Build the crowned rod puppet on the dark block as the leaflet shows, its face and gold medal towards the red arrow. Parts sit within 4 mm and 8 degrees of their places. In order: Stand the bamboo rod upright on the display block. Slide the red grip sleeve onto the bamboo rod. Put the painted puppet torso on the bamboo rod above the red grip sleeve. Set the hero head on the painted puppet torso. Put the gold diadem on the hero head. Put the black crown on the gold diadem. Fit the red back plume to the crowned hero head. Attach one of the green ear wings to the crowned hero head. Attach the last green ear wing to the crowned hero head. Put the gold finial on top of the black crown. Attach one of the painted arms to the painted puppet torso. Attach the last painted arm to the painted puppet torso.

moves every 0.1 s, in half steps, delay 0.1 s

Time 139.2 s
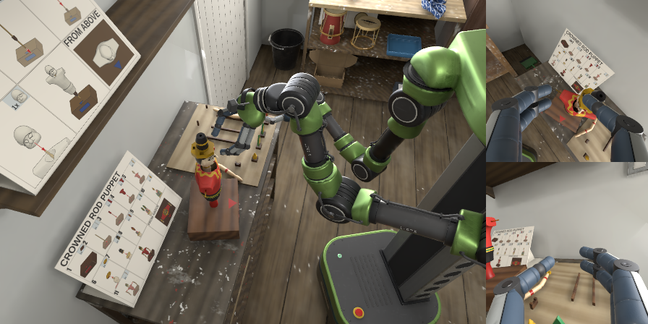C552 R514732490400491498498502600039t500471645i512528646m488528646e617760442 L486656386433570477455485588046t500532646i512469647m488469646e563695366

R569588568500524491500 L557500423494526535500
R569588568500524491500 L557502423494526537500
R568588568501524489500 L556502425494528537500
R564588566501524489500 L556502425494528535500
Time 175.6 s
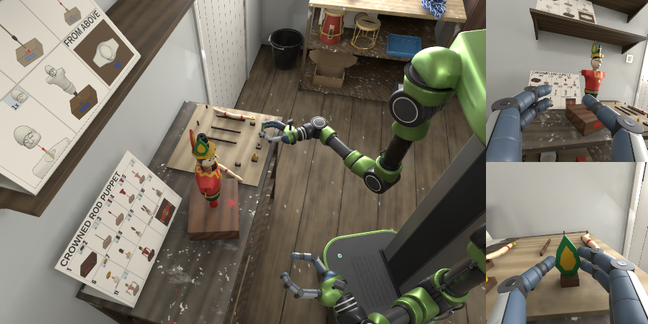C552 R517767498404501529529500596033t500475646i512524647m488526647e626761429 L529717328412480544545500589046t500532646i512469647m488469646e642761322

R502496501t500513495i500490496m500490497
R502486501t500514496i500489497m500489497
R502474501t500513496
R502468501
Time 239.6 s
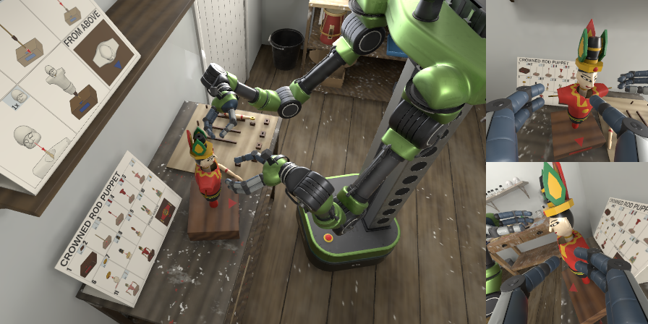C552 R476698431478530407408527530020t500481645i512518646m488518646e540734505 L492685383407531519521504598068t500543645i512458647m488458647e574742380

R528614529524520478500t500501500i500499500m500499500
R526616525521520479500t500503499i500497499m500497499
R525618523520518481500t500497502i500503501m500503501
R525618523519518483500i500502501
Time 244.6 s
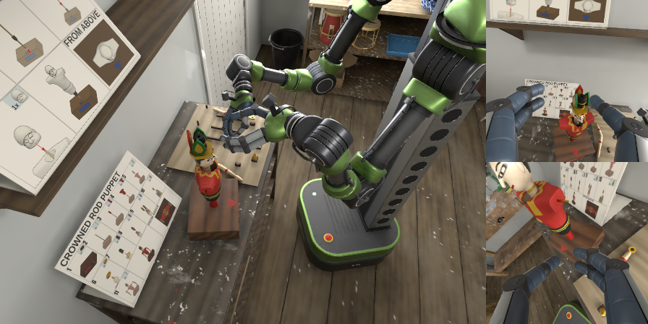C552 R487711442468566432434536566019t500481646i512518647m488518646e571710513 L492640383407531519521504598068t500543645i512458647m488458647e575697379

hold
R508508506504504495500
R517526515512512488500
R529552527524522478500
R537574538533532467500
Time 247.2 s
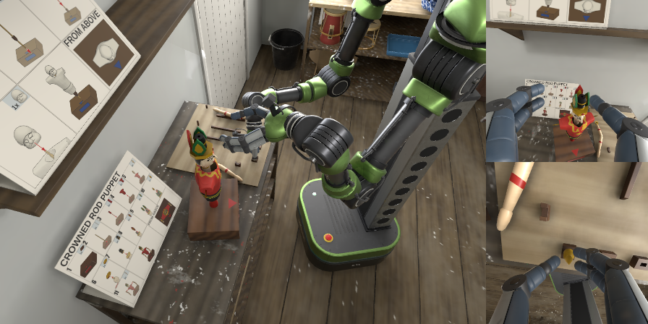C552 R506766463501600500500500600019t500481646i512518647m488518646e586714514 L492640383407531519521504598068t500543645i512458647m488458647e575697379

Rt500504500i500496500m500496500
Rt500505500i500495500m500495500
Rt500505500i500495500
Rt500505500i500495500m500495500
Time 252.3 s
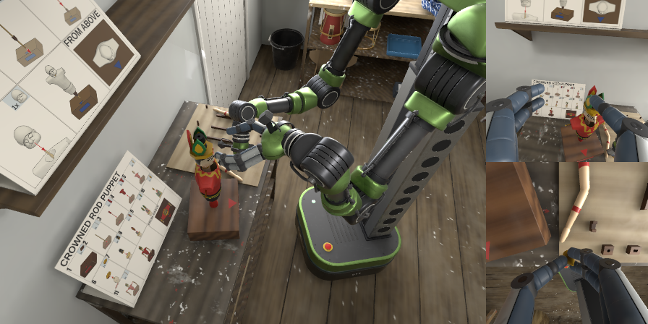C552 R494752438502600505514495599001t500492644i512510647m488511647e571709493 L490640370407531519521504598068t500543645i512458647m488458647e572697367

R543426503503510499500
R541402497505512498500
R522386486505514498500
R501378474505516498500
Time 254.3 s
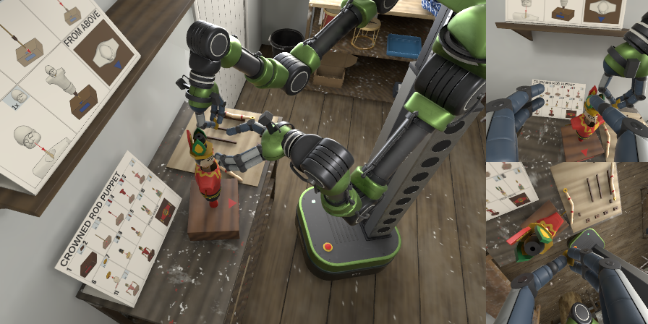C552 R476659408511598516552480583001t500492644i512509647m488511647e532655455 L490640370407531519521504598068t500543645i512458647m488458647e572697367

R453486469
R473514483
R491522496
hold
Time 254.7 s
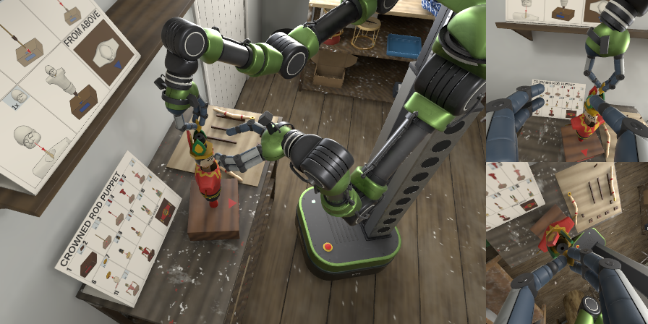C552 R467654402513598518555478581001t500492644i512509647m488511647e529639452 L490640370407531519521504598068t500543645i512458647m488458647e572697367

R501504503
hold
hold
hold
hold
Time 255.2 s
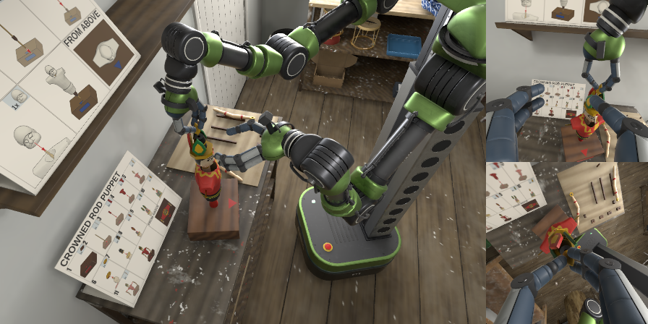C552 R466657401512598517555479581001t500492644i512509647m488511647e529640452 L490640370407531519521504598068t500543645i512458647m488458647e572697367

R504498506
hold
hold
hold
R505504503499502502500
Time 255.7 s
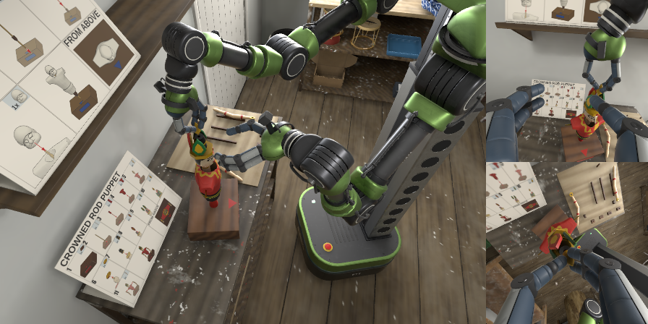C552 R466657401512598517555480581001t500492644i512509647m488511647e529641452 L490640370407531519521504598068t500543645i512458647m488458647e572697367

R506508501501504503500
R506508501501504503500
hold
R503500504
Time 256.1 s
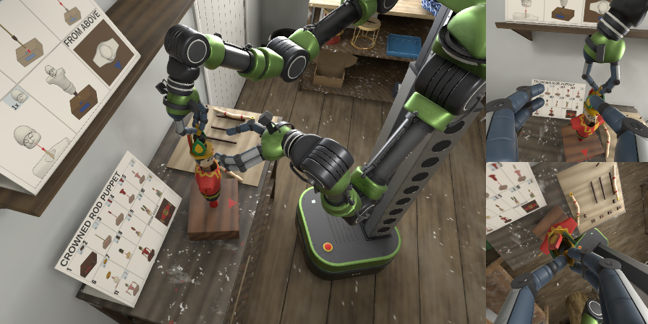C552 R466658401511598517556480580001t500492644i512509647m488511647e529642452 L490640370407531519521504598068t500543645i512458647m488458647e572697367

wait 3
R501500503500504500500
R501502503500506500500
R503504504
R503506504
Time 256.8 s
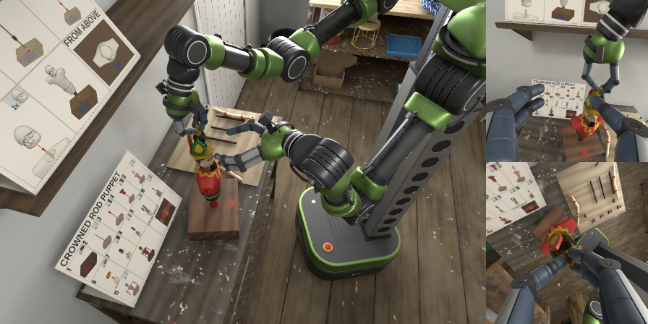C552 R466658401511598517558480579001t500492644i512509647m488511647e530643452 L490640370407531519521504598068t500543645i512458647m488458647e572697367

R503508504
R503508504
R503508504
R503508504
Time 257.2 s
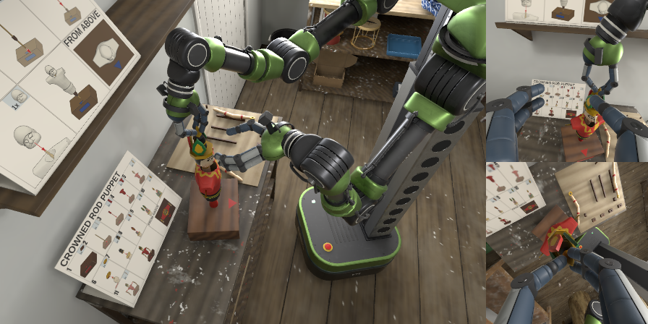C552 R466660401511598517559480578001t500492644i512509647m488511647e530644452 L490640370407531519521504598068t500543645i512458647m488458647e572697367

R503508504
hold
hold
hold
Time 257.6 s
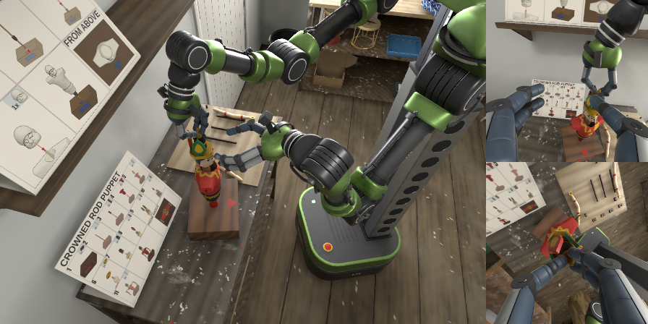C552 R466661401511598517559480578001t500492644i512509647m488511647e530645452 L490640370407531519521504598068t500543645i512458647m488458647e572697367

Rt500503499i500496498m500495498
Rt500501500i500499500m500498500
Rt500499500i500501500m500501500
Rt500498500i500502500m500502500
Rt500496500i500504500m500504500
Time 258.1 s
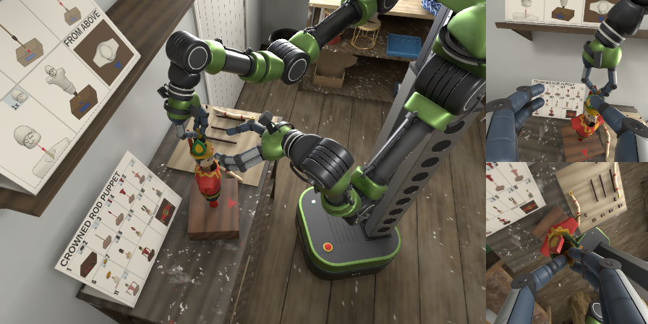C552 R466662401511598517559480578002t500491645i512510647m488511647e530645452 L490640370407531519521504598068t500543645i512458647m488458647e572697367

Rt500495500i500505500m500505500
Rm500504500
Rt500496501m500501500
hold
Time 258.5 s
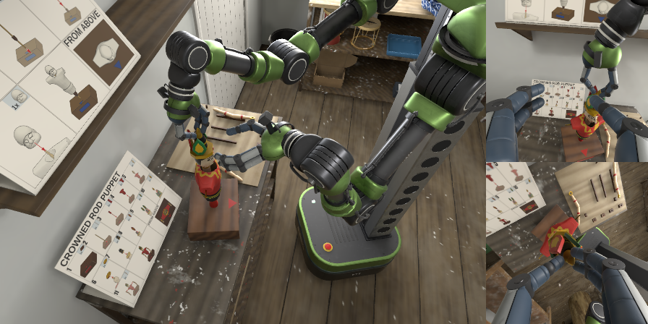C552 R466661401511598517559480578011t500487645i512514647m488515647e530645452 L490640370407531519521504598068t500543645i512458647m488458647e572697367

hold
Rt500499500
R504492502t500499500
R504482502
R503468504
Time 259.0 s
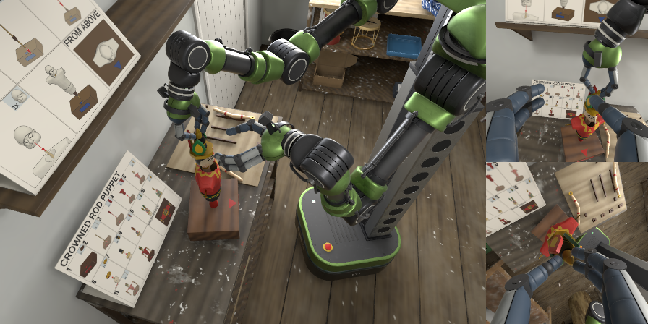C552 R466661401511598517559480578014t500484645i512515647m488515647e530645452 L490640370407531519521504598068t500543645i512458647m488458647e572697367

R503456504
R503452504
R503454504
R503468504
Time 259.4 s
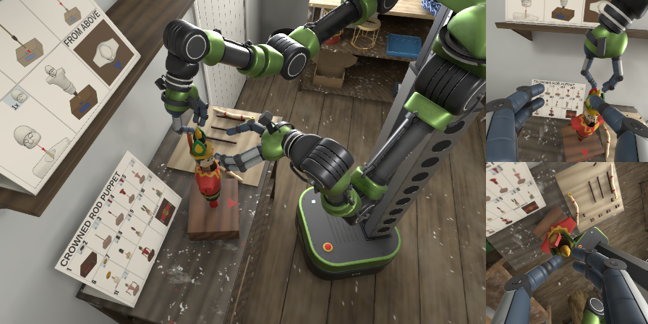C552 R466654401511598517559480578014t500484646i512515647m488515647e529640452 L490640370407531519521504598068t500543645i512458647m488458647e572697367

hold
hold
hold
R514504527495496506500t500496500i500503499m500503499
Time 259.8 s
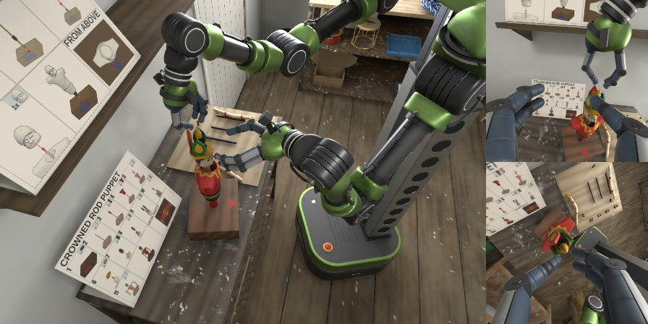C552 R466651401511598517559480578014t500484646i512515647m488515647e529637451 L490640370407531519521504598068t500543645i512458647m488458647e572697367

R527510550491492514500t500491500i500508499m500509499
R541520581488488521500
R550524599484486524500i500506500m500506500
R559528614484484525500
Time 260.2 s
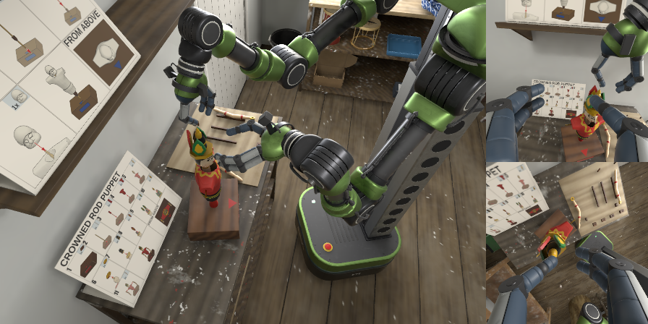C552 R470653410501599511556490582029t500476646i512522646m488522646e530651455 L490640370407531519521504598068t500543645i512458647m488458647e572697367

R561532620484482525500
R557542618486482524500
R552554615490482522500
R540570607495484515500
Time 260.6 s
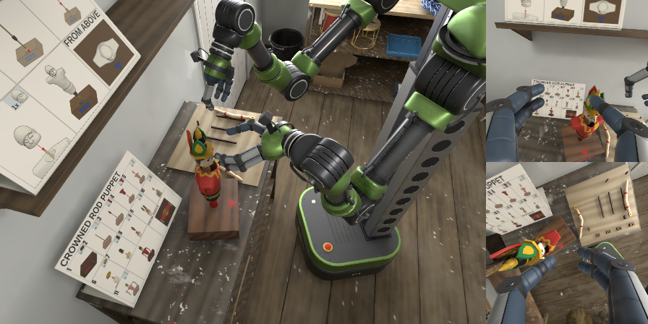C552 R480660430484599500547507588031t500475646i512523646m488523646e536675468 L490640370407531519521504598068t500543645i512458647m488458647e572697367

R531582599500486509500
R519596586505490503500
R511604578510490498500
R508610572512492497500
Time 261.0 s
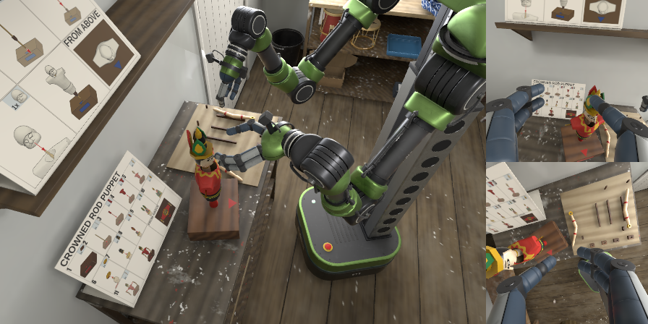C552 R484672445478598498540511591031t500475646i512523646m488523646e545692482 L490640370407531519521504598068t500543645i512458647m488458647e572697367

R504610571513492495500
R504610571511492496500
R504608575509492495500
R508604581506490496500
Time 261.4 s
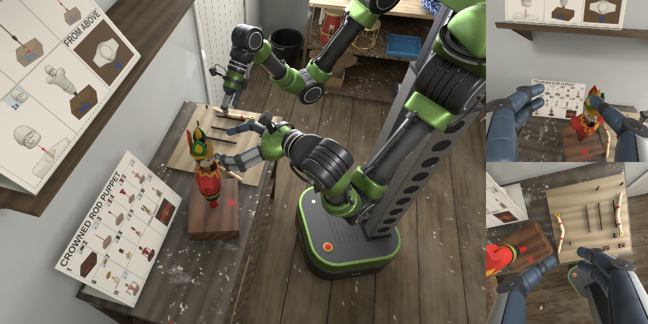C552 R484695459481598505534502594031t500475646i512523646m488523646e556702492 L490640370407531519521504598068t500543645i512458647m488458647e572697367

R510600587502490496500
R510594591497490496500
R512590596495490497500
R513586599492488498500
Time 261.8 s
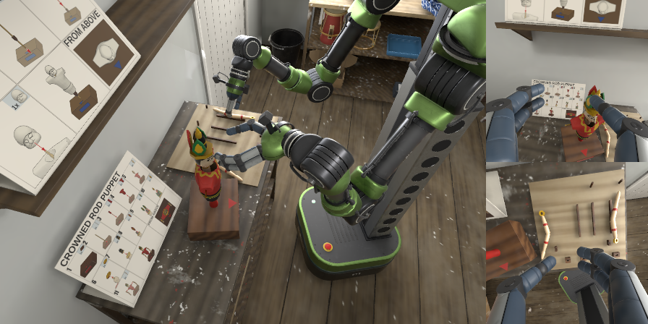C552 R486711473483598505529500596031t500475646i512523646m488523646e567709501 L490640370407531519521504598068t500543645i512458647m488458647e572697367

R514584602490488498500
R514582602488488497500
R513582604488488497500
R513582604488488497500
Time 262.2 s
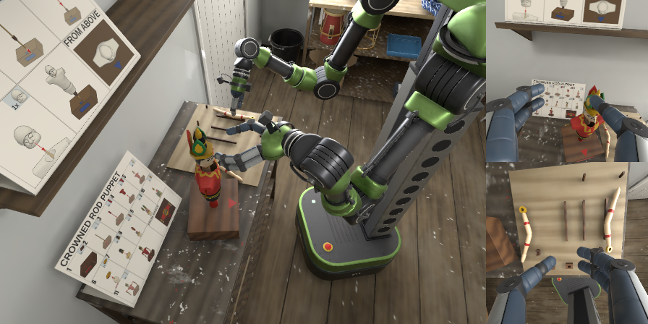C552 R487726490484599498522506597031t500475646i512523646m488523646e577712509 L490640370407531519521504598068t500543645i512458647m488458647e572697367

R514584602490488498500
R514584602490488498500
R514582602490488498500
R512582596490490498500
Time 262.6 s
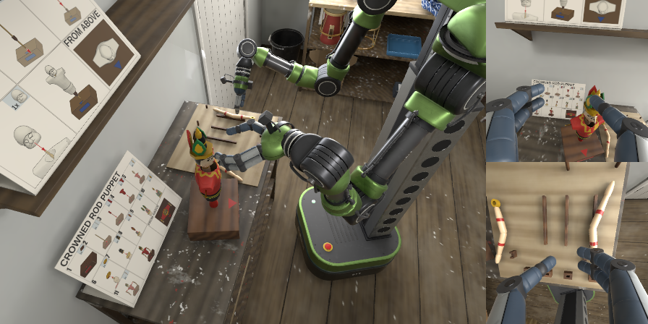C552 R490744511487598488514513598031t500475646i512523646m488523646e580713514 L490640370407531519521504598068t500543645i512458647m488458647e572697367

R510582587490490498500
R507576561
R504564533496496498500
R501540512500498500500
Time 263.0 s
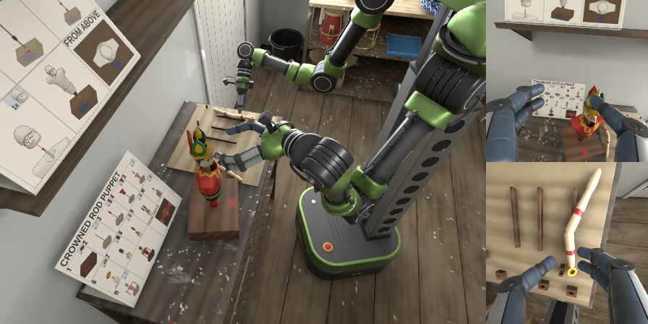C552 R491758524489598482509519598031t500475646i512523646m488523646e578712519 L490640370407531519521504598068t500543645i512458647m488458647e572697367

hold
hold
hold
hold
hold
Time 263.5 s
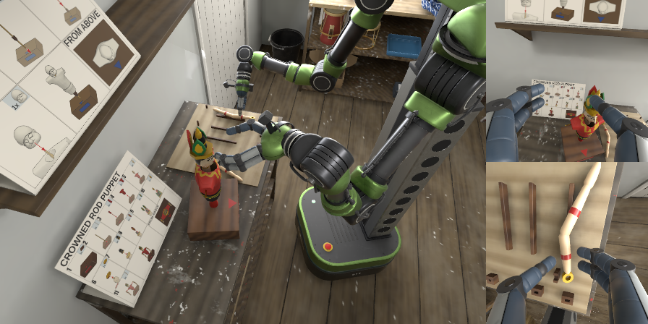C552 R491762525489598482508519598031t500475646i512523646m488523646e578712519 L490640370407531519521504598068t500543645i512458647m488458647e572697367

hold
R501498498
hold
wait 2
R502516496
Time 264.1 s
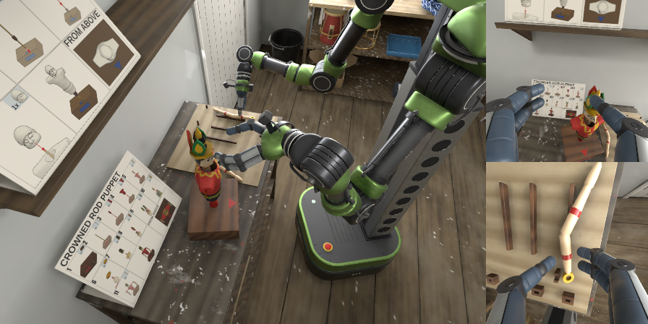C552 R491762525489598482508519598031t500475646i512523646m488523646e578712519 L490640370407531519521504598068t500543645i512458647m488458647e572697367

R502532492
R500542491
R497538492
R498526495500500500500
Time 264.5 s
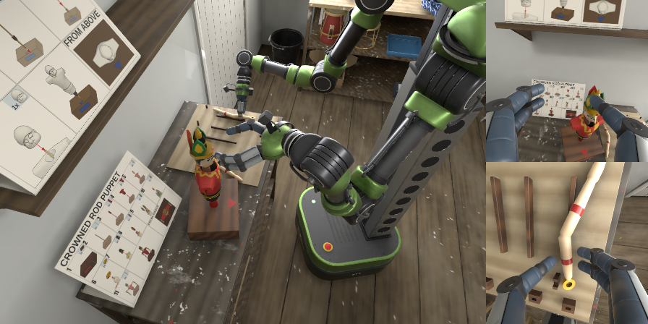C552 R491767524490598482508519598031t500475646i512523646m488523646e578712519 L490640370407531519521504598068t500543645i512458647m488458647e572697367

hold
hold
Rt500504500i500496500m500497500
Rt500505500m500496500
Rt500505500i500496500m500496500
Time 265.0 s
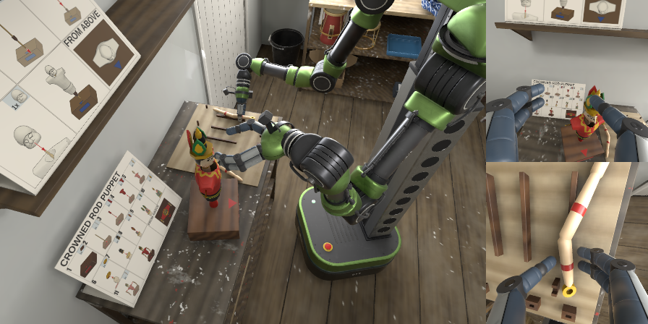C552 R490770523490598482508519598030t500475646i512523646m488523646e578712519 L490640370407531519521504598068t500543645i512458647m488458647e572697367

Rt500505500i500496500m500496500
Rt500505500i500496500m500496500
Rt500505500i500496500m500496500
Rt500505500i500495500m500496500
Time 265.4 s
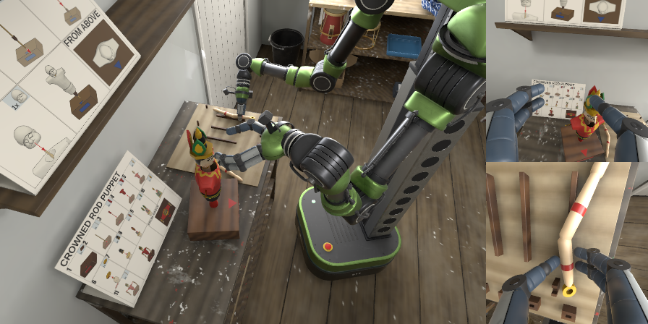C552 R490770523490598482508519598019t500482646i512518646m488518646e578712519 L490640370407531519521504598068t500543645i512458647m488458647e572697367

Rt500501500i500500501m500496500
Rt500502499i500499500m500499500
Rt500508497i500495498m500496499
Rt500514494i500490496m500492497
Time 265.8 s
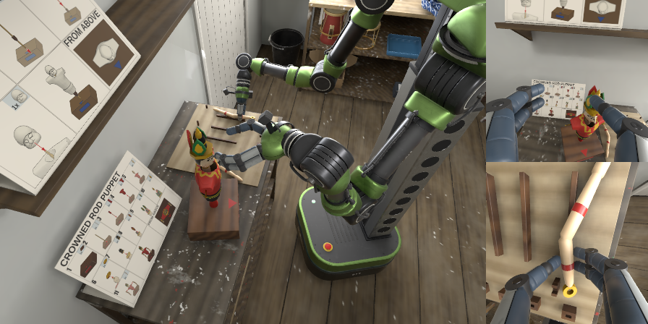C552 R490770523490598482508519598016t500483646i512517647m488516647e578712519 L490640370407531519521504598068t500543645i512458647m488458647e572697367

Rt500517492i500487494m500488495
R502496501t500515493i500487495
R502486501t500515494m500487495
R502474501
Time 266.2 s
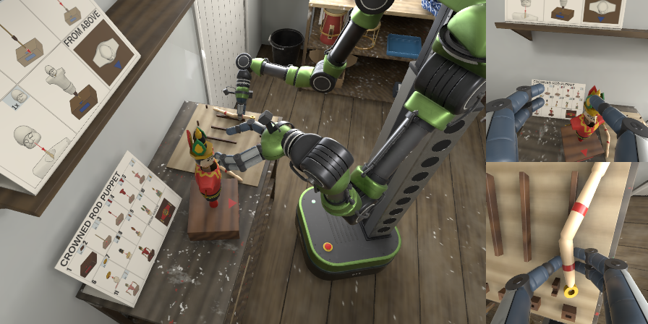C552 R490770523490598482508519598012t500486645i512516646m488515646e578712519 L490640370407531519521504598068t500543645i512458647m488458647e572697367

R502468501
R502468501
R503478499
hold
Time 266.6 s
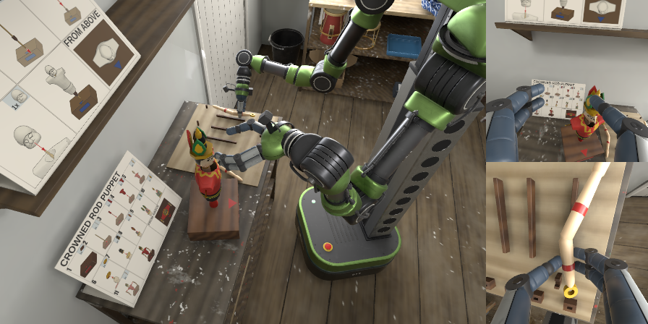C552 R490765523490598482508519598012t500486645i512515646m488515646e578712519 L490640370407531519521504598068t500543645i512458647m488458647e572697367

hold
hold
R493486481493504492500
R485470462485510484500
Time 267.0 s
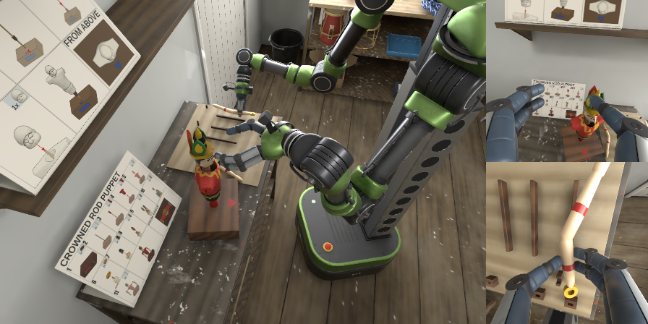C552 R490764523490598482508519598012t500486645i512515646m488515646e578712518 L490640370407531519521504598068t500543645i512458647m488458647e572697367

R476452438477516474500
R473442421472518467500
R468434409470520461500
R467430407468522460500
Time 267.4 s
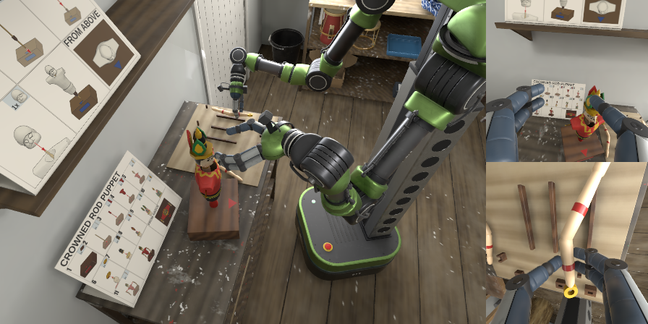C552 R488758515499596473517526595012t500486645i512515646m488515646e572710519 L490640370407531519521504598068t500543645i512458647m488458647e572697367

R468430405466524460500
R468430405466524460500
R469434403464524459500
R467436402464524459500
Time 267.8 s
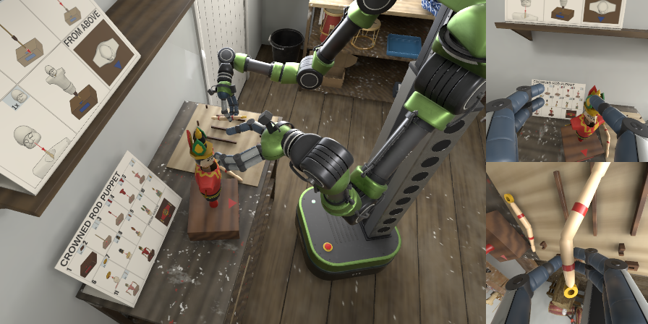C552 R481745496519585452541538583012t500486645i512515646m488515646e562707518 L490640370407531519521504598068t500543645i512458647m488458647e572697367

R466442400464526459500
R467446398462526458500
R467452393462526458500
R467456393462526455500
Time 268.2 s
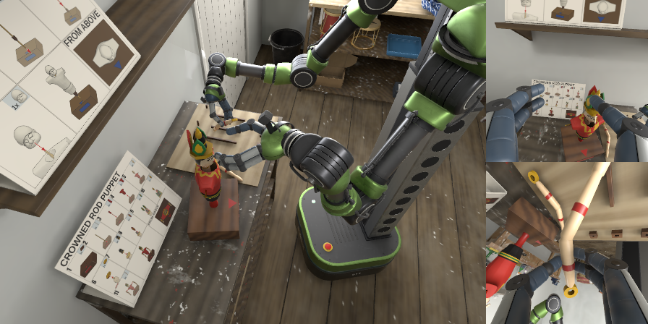C552 R475734477531566431563541567012t500486645i512515646m488515646e555703516 L490640370407531519521504598068t500543645i512458647m488458647e572697367

R467460393462526455500
R467462392462528455500
R466462391462528455500
R469466392463528456500
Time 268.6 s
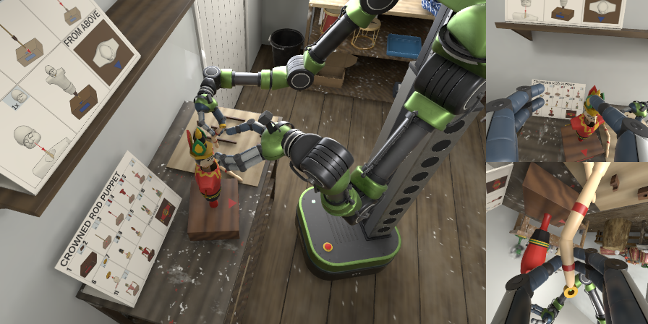C552 R469725457533538414582533546012t500486645i512515646m488515646e551701511 L490640370407531519521504598068t500543645i512458647m488458647e572697367

R475472404469522463500
R482480416477518474500
R492490434485512484500
R498496448
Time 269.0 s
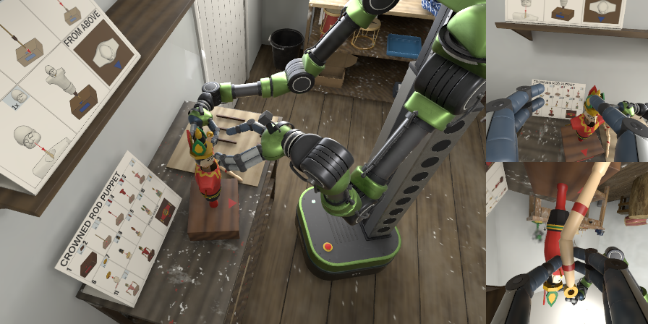C552 R464719439527512405594519529012t500486645i512515646m488515646e550700505 L490640370407531519521504598068t500543645i512458647m488458647e572697367

R501500470497504496500
hold
hold
hold
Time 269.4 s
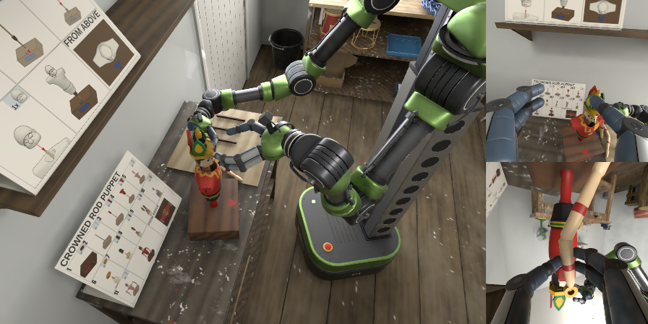C552 R463719432524508403595516525012t500486645i512515646m488515646e551700502 L490640370407531519521504598068t500543645i512458647m488458647e572697367

hold
hold
R504498502
hold
hold
R503498504
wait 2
Rt500514495i500487495m500487495
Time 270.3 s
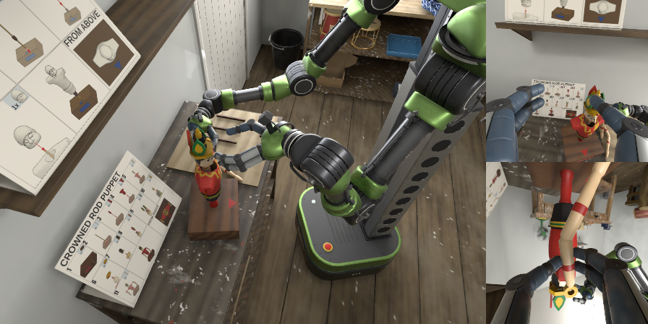C552 R463719432524508403595516525012t500486645i512515646m488515646e551701502 L490640370407531519521504598068t500543645i512458647m488458647e572697367

hold
R504500500
hold
R506500496498500499500
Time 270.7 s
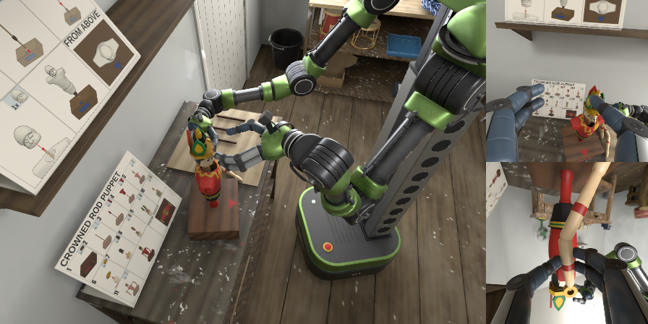C552 R463719432524508403595516525012t500485645i512515646m488515646e551701502 L490640370407531519521504598068t500543645i512458647m488458647e572697367

R503500493
R504500491
R502500492
R503498493
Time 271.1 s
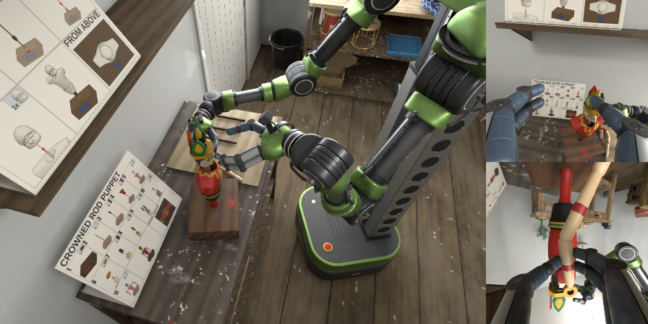C552 R464720430524508403596516525012t500485645i512515646m488515646e551701502 L490640370407531519521504598068t500543645i512458647m488458647e572697367

R503498493
R502498490
R502500490
R502500490
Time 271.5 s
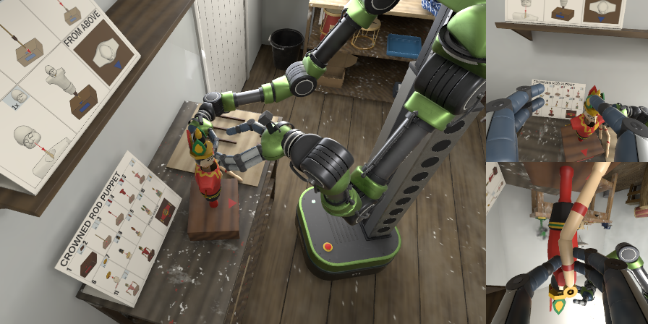C552 R464720429524508403596516525012t500485645i512515646m488515646e551701501 L490640370407531519521504598068t500543645i512458647m488458647e572697367

R502502492
R502504492
R503506493
hold
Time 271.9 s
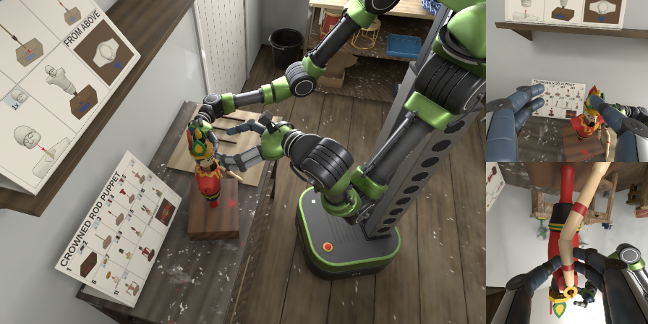C552 R464721427524508403596516525012t500485645i512515646m488515646e551700500 L490640370407531519521504598068t500543645i512458647m488458647e572697367

hold
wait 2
R501498503499502502500
R503498504499504502500
R503498504499506502500
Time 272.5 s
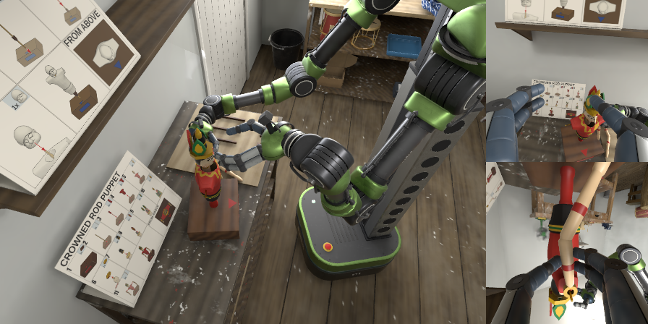C552 R464721426524508403596516525012t500485645i512515646m488515646e551700500 L490640370407531519521504598068t500543645i512458647m488458647e572697367

R504498502500506500500
hold
R504498502500502500500
Rt500511496i500491497m500491497
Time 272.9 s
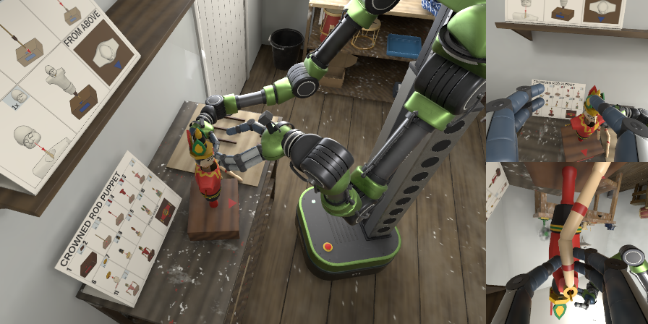C552 R464721427521508402596516522012t500485646i512515646m488515646e553702500 L490640370407531519521504598068t500543645i512458647m488458647e572697367

Rt500504499i500497499m500497499
Rt500499500i500501500m500501500
Rt500498500i500502500m500502500
Rt500497500i500503500m500503500
